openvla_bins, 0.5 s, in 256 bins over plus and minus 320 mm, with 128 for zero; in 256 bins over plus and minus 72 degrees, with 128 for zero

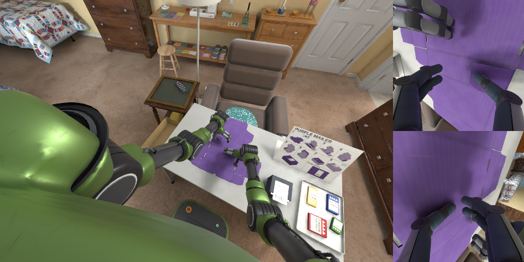R 212 157 1005, -58 4 82, -70 -53 -47, 10, tips 0 -13 145, 12 14 147, -12 14 147. L 194 63 1036, 45 65 61, -78 -4 62, 59, tips 0 39 145, 12 -38 146, -12 -38 146. Base. Camera 1675, 0 -54 -84

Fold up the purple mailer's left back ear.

128 128 128 128 128 128 91 128 128 128 128 128 128 128 128 128 128 128 129 128 128 128 121 128 128 128 128 128 128 128 128 128 128 128 128
